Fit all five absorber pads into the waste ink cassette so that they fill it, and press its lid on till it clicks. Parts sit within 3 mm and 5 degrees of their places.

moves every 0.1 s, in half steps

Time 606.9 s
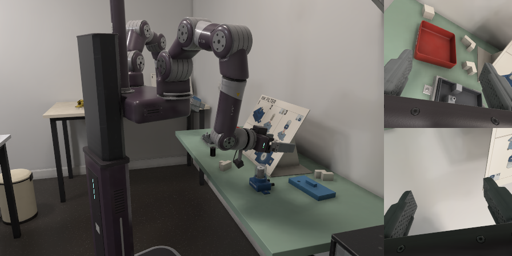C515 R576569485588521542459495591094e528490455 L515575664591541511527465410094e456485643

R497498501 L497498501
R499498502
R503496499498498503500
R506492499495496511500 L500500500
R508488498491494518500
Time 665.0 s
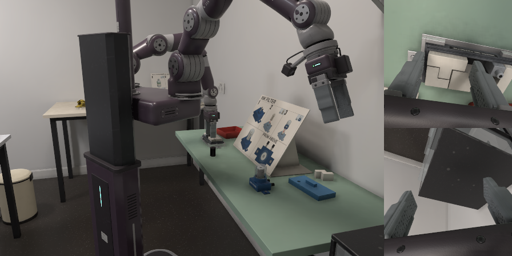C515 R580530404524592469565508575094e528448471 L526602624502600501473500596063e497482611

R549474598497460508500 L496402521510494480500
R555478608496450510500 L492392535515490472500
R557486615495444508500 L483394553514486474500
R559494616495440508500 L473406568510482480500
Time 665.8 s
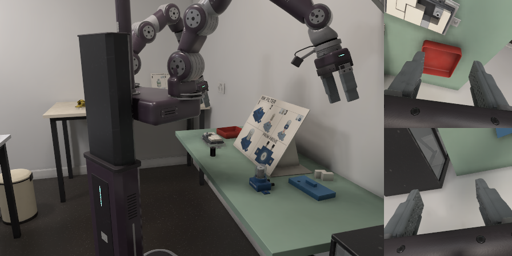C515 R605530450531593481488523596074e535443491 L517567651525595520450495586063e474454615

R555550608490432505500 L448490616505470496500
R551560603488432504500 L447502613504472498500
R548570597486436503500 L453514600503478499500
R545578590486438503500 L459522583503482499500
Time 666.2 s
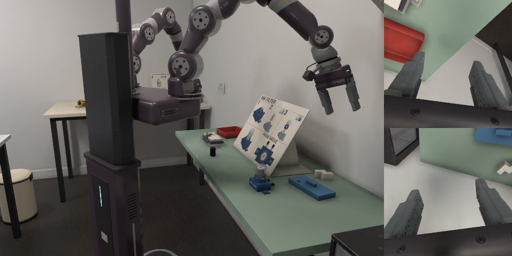C515 R617543472534593488443531576074e545449496 L508567674522594527434494575063e468458626

R542588583487440501500 L470520559504486498500
R536596577489444502500 L479516537503492499500
R530602569492448512500 L489508517
R524608563495452523500 L494502506501498498500
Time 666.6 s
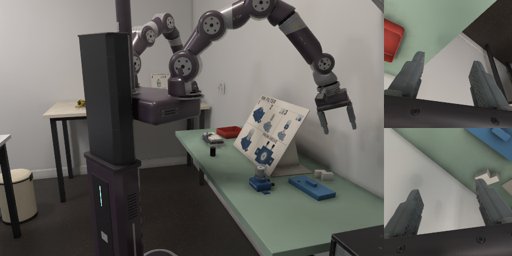C515 R626564489532595494415531543074e558462501 L504571683521593529429494571063e467462631

R518614557497458534500
R511616550500462538500
R508606540500470533500
R504590531501476524500
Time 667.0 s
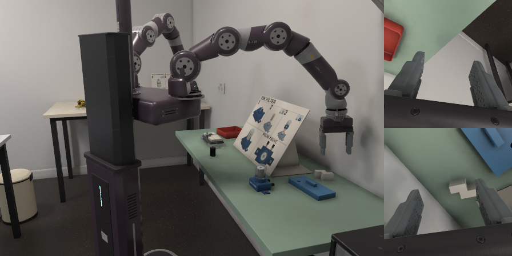C515 R630588500507600499402507517074e572488505 L504571683522593530429494570063e466462631

R502568520501484513500
R500546512501490506500
R498522506
hold
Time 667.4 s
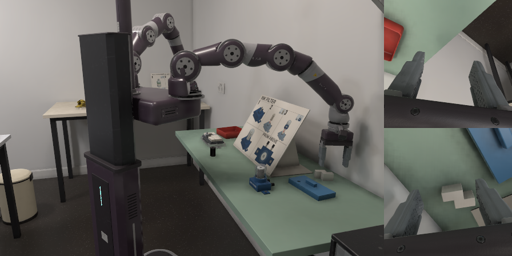C515 R631599503499600500400499508074e575501507 L504571683522593530429494570063e466462631

hold
hold
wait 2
R498498499
hold
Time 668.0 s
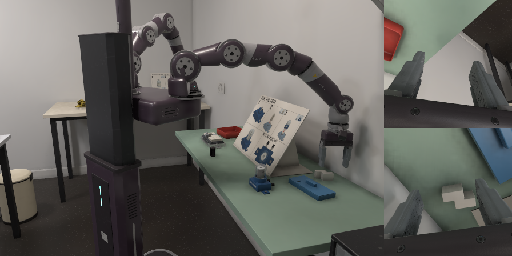C515 R631599503500600500400500509074e575501507 L504571683522593530429494570063e466462631

R498498499
hold
hold
R496500510500500500495
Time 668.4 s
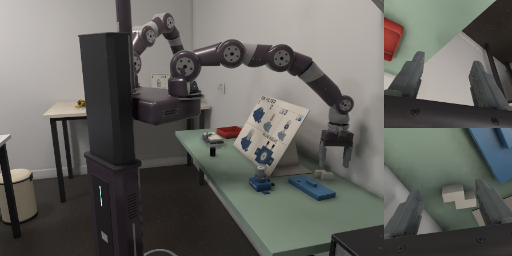C515 R631599503500600500400500509072e575501507 L504571683522593530429494570063e466462631

R496506521
R496520528501500498495
R495530530
R496536521500500500495
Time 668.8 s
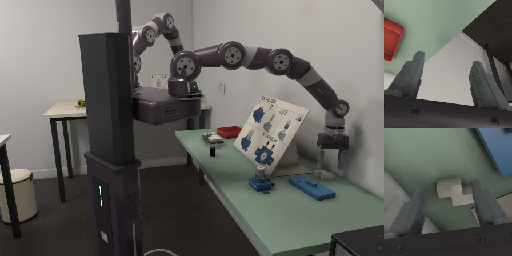C515 R631605509500600500400500509059e575505510 L504571683522593530429494570063e466462631

R496534510
R496528502
R497518501
hold
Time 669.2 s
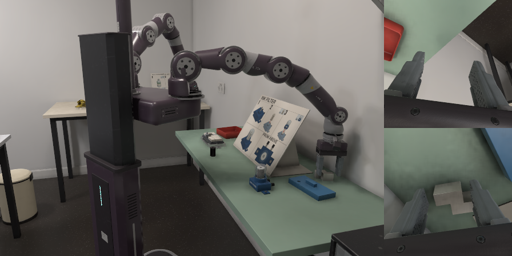C515 R631610509500600500400500509059e575511511 L504571683522593530429494570063e466462631

hold
R498498499501500498497
R498498499500500500495
R496496500500500500495
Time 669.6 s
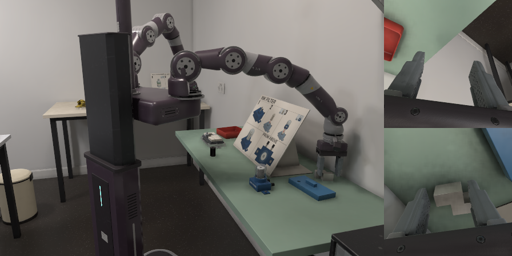C515 R631611509500600500400500509054e575512510 L504571683522593530429494570063e466462631

R497496501500500500494
hold
hold
hold
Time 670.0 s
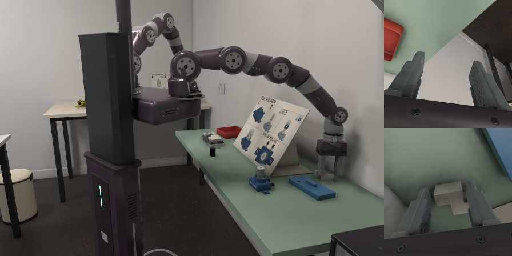C515 R631610509500600500400500509048e575512511 L504571683522593530429494570063e466462631

R496498500498500499495
hold
R497496501501500498495
hold
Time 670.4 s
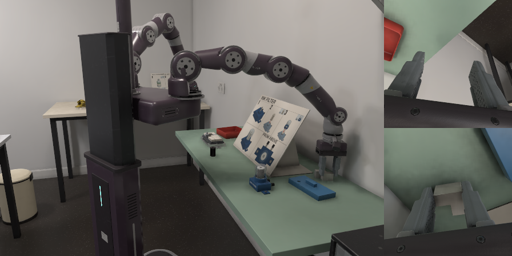C515 R631610509500600500400500509039e575511511 L504571683522593530429494570063e466462631

R498498499500500500496
hold
hold
hold
R497472501
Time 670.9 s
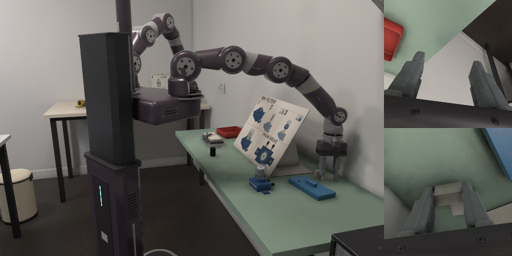C515 R631611509500600500400500509038e575511511 L504571683522593530429494570063e466462631

R497446501
R497426501501498498500
R497414501500498496500
R500394500499496490500
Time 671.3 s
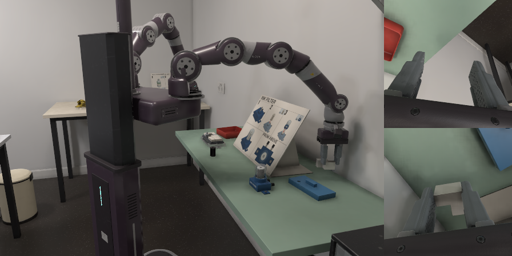C515 R631596509503600500400503508038e574497511 L504571683522593530429494570063e466462631

R499380502499494487500
R498370506499494483500
R496368510500494481500
R495368516500490478500
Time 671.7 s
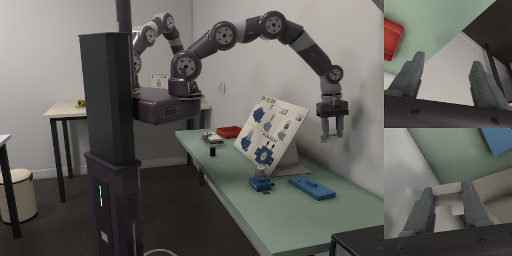C515 R631574510514599500401514504038e566472511 L504571683521593530429494570063e466462631

R494370520498488477500
R488372530498486480500
R483376541499484483500
R476382553500480486500
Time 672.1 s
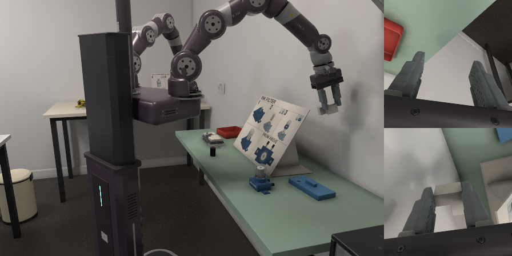C515 R629543517532595501405532493038e551453514 L504571683522593530429494570063e466462631

R468392565499476490500
R461404580498474496500
R455416590497470501500
R447432599497466501500
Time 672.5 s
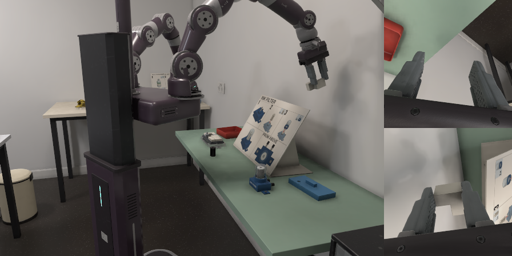C515 R622523533536593505410536475038e538442519 L504571683522593530429494570063e466462631

R440448606497464501500
R435462610498462503500
R434472612499460502500
R431486612497458501500
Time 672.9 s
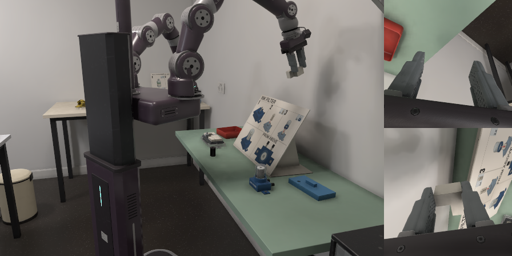C515 R610515554533594511419535453038e529438525 L504571683522593530429494570063e466462631

R428498610497458501500
R426506609498458499500
R424514608498458499500
R422524604500458500500
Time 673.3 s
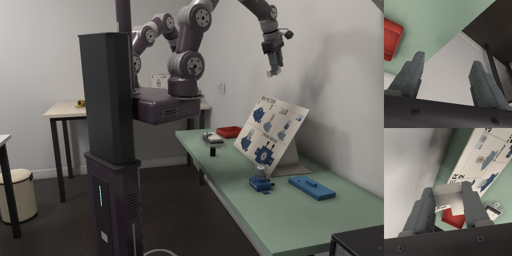C515 R594515580529594519440533427038e524437532 L504571683522593530429494570063e466462631

R421532602500460500500
R421540599498460499500
R420546596499460497500
R419552591501462498500
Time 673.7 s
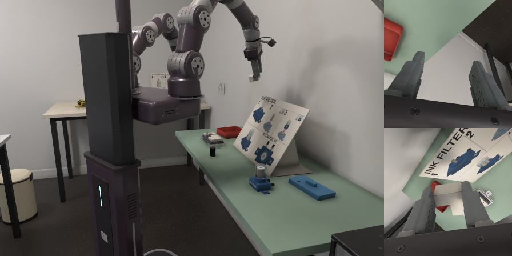C515 R580522599525594524461532414038e522440541 L503571683522593530429494570063e467462631

R419558586501464498500
R421566580498464499500
R420574574497466501500
R421580568493468503500
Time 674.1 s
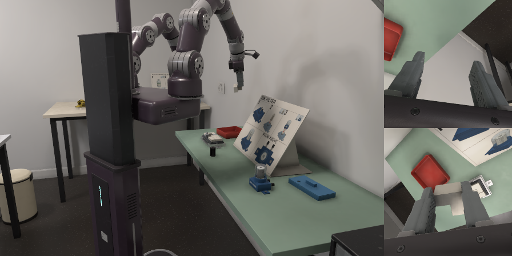C515 R561538620518594528488530405038e520447553 L503571683522593530429494570063e466462631

R424584560487470506500
R425592554483472508500
R428598549481474507500
R433602543481476507500
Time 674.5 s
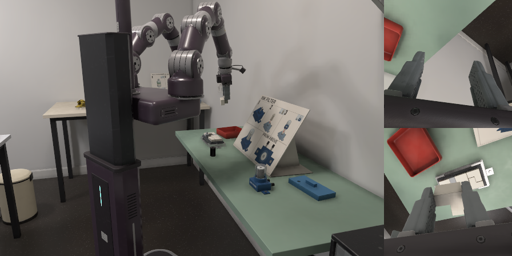C515 R545558632508598518507517402038e519461570 L503571683522593530429494570063e466462631

R437606536481478507500
R444610528481480507500
R452608524484484506500
R462598519490488505500
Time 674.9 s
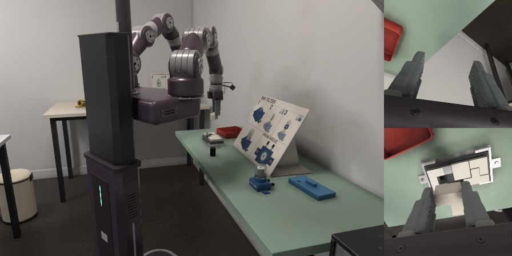C515 R534581640501600504520503402038e517483583 L503571683522593530429494570063e466462631

R473582513494490501500
R479566508497494501500
R482552505499496502500
R491530504
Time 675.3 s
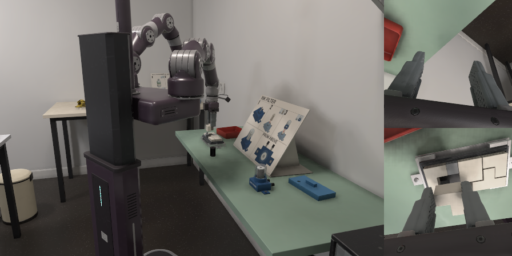C515 R529596643500600500525500403038e515499588 L503571683522593530429494570063e466462631

R497510501
R499500497
hold
hold
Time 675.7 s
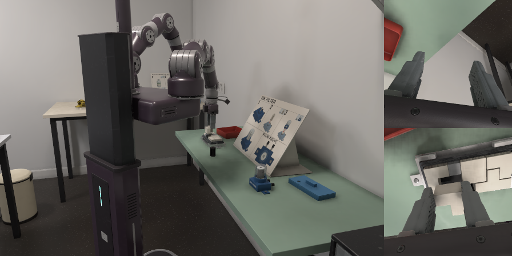C515 R529597643500600500526500403038e515500588 L503571683522593530429494570063e466462631

hold
hold
R502498497
hold
hold
R500498496
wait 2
R502500497
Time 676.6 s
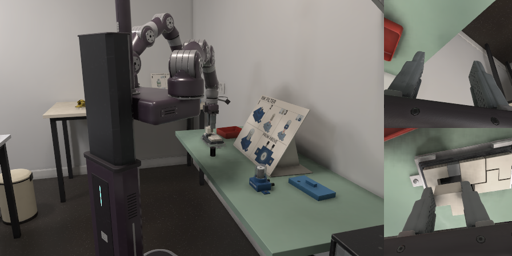C515 R529597643500600500526500403038e515500588 L503571683522593530429494570063e466462631

R503504495
R503506495
R503508495
R502508497
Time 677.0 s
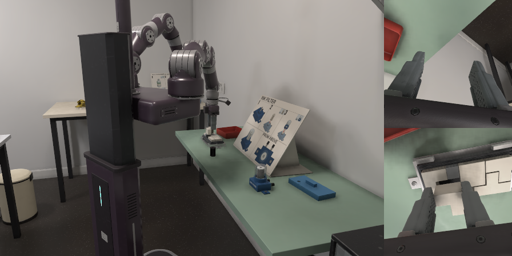C515 R529599643500600500526500403038e515501588 L503571683522593530429494570063e466462631

R502508497
R499508497
R499508497
R499508497
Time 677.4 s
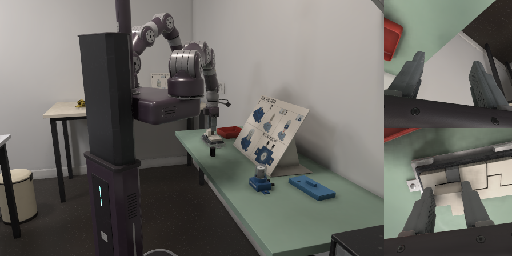C515 R530601643500600500526500403038e515503588 L503571683522593530429494570063e466462631

R502508497
R501508498
R499508497
R499510497
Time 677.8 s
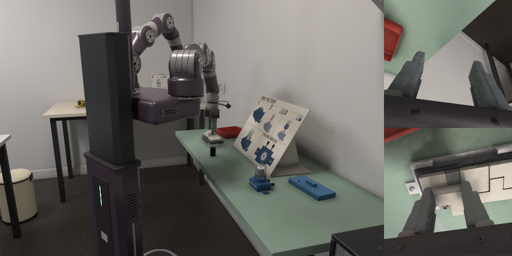C515 R530603643500600500526500403038e516506588 L503571683522593530429494570063e466462631

R499510497
R500508496
R500508496
R499506497501500498510
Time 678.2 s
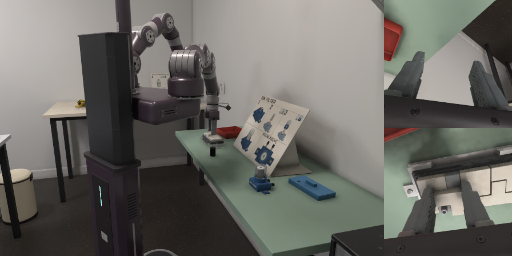C515 R530606642500600500526500403038e516508588 L503571683522593530429494570063e466462631

R499502497501500498505
R499498497500500500500
hold
hold
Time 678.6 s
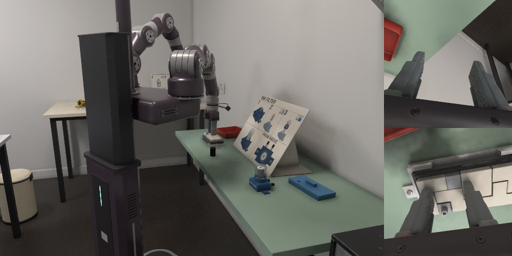C515 R530607643500600500526500403043e515508588 L503571683522593530429494570063e466462631

hold
hold
R499496497
R499494497500500500495
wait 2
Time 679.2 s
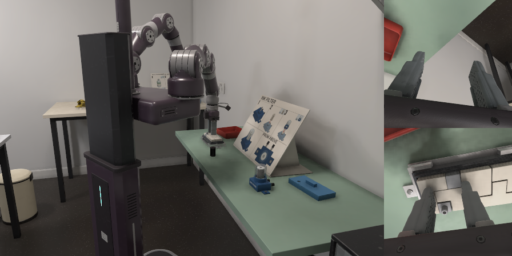C515 R530606643500600500526500403038e515508588 L503571683522593530429494570063e466462631

R500498496500500500495
hold
R499498497500500500495
hold
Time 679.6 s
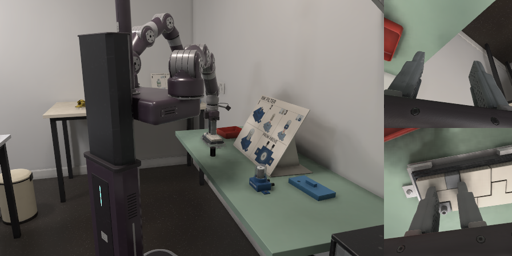C515 R530606643500600500526500403028e515508588 L503571683522593530429494570063e466462631

hold
R499500497
R500504496
R500506496
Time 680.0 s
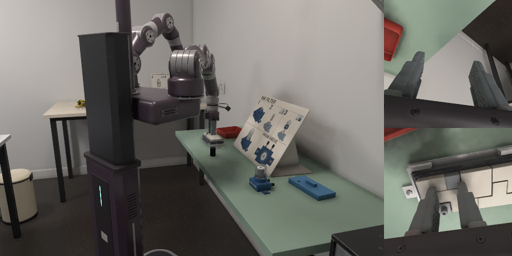C515 R530607642500600500526500403028e515509588 L503571683522593530429494570063e466462631

R499506497502500501497
R499506497
R499498497500500500500
hold
